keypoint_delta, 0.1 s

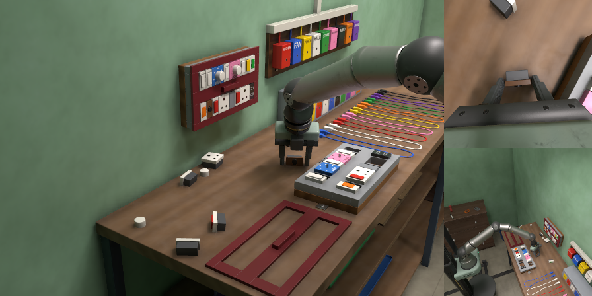R 193 531 1166, 4 94 34, 99 -1 -11, 56. Base. Camera 546, 0 39 92, 100 1 0

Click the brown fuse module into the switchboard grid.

R499485493500498505500498505 B500500500
